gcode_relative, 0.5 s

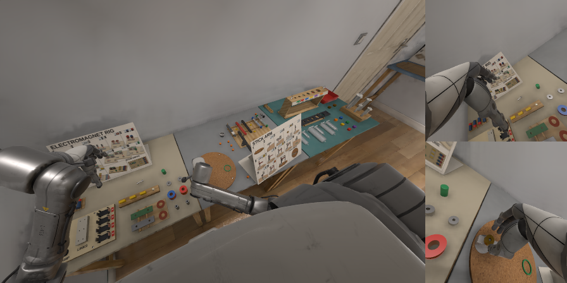R 495 -103 88, 0 0 -100, 99 -17 0, 35, tips 14 25 134, 26 76 135, 6 76 136, -11 43 71. L 497 235 392, 0 0 -100, -100 0 0, 104, tips 9 10 133, 25 -112 135, 6 -113 135, -11 -113 131. Base. Head -24 52. Camera 123 -30 850, 56 -25 -79, -41 -91 0

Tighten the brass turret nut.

T1 G91 G1 X0.1 Y-0.9 Z-11.2 A0.4 B-0.1 C0.0 S34.6
